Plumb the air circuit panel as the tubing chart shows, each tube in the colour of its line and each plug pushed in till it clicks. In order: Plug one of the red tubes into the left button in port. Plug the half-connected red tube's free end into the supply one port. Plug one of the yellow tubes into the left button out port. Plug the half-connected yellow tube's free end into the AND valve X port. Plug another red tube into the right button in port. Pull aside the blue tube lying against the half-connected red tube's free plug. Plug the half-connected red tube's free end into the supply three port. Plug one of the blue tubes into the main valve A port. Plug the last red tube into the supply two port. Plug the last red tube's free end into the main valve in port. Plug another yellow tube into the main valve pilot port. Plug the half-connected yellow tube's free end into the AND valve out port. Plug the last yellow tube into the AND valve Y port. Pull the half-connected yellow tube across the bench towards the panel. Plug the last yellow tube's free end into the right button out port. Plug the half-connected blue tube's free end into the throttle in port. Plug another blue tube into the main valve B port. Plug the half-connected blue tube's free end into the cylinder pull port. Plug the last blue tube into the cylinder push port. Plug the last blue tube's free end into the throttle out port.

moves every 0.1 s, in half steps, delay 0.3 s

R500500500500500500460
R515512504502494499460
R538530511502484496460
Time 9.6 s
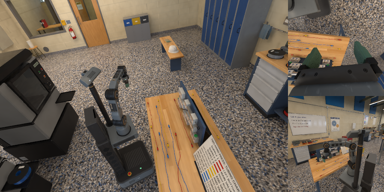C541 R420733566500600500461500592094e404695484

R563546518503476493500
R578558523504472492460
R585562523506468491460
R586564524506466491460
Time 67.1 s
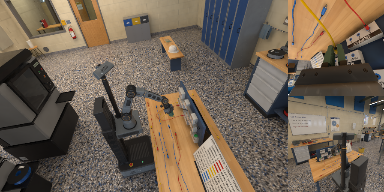C541 R534793496534592480552500585012e444705500

R527508598501462502500
R527510598503464501500
R528512599502464499500
R527512598502464499500
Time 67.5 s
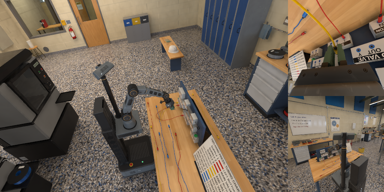C541 R540793518538592489527500596012e448708506

R526512593500464500500
R529512577500470500500
R532512558502480499500
R532512534502488499500
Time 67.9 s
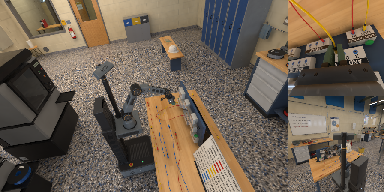C541 R545796536539592499504500600012e453711511

R529512514
R518508502
hold
hold
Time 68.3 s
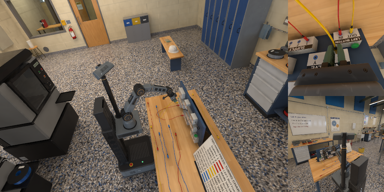C541 R552798547539592504490500599012e460716516

hold
hold
hold
hold
R506498506
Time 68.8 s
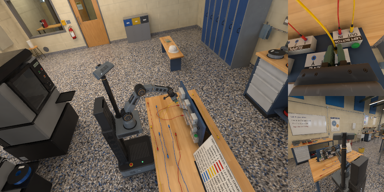C541 R553799547539592504490500599012e462718516

R514496510
R516498509
R514500503
R514500500
R518500502
R521500503
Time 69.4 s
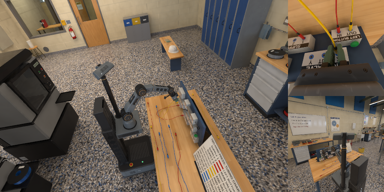C541 R556798548539592504490500599012e464720517

R521500503
R520500501
hold
R504498499
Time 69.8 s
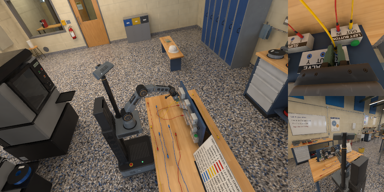C541 R558798549538592504490500599012e466722518

R499498498
hold
R499498498
R497498499
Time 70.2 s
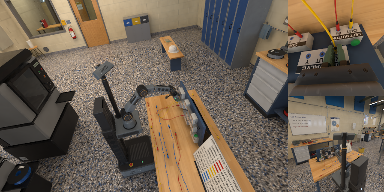C541 R559799549538592504490500599012e466722518

hold
R499498498500500500514
R500498500500500500508
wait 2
R500500500
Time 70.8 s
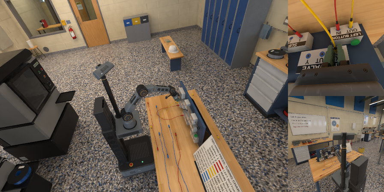C541 R559799549539592504490500599012e466721518

hold
hold
hold
R499496498
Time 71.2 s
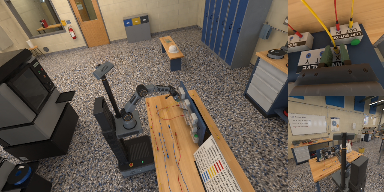C541 R559798549539592504490500599020e466721518

R487478492500496500500
R474462479500492500500
R464476454500480500500
R465506430500468500500
R468524420500464500500
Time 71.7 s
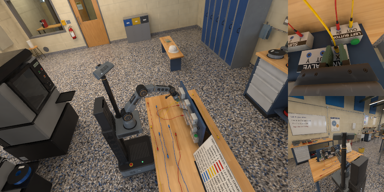C541 R558797548539592505489500599020e464720517

R466526420500464500500
R467526421498464501500
R468526420498462501500
R471526421500462500500
